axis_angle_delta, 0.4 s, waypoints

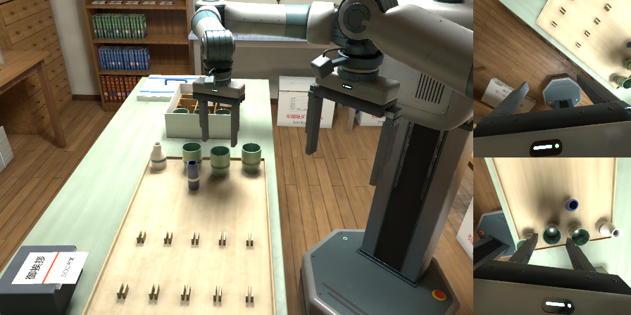R 499 -341 117, 1 0 -100, 45 -89 0, 74. L 550 66 257, 0 0 -100, 0 -100 0, 128. Base. Camera 1094 366 632, -58 -62 -53, -73 68 0

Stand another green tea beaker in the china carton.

right position: 0.0 0.0 -4.7; rotation: -0.10 -0.61 -0.79 0.1
left position: 0.0 0.0 0.0; rotation: -0.80 0.54 0.25 0.1
base: 0.0 0.0 0.0
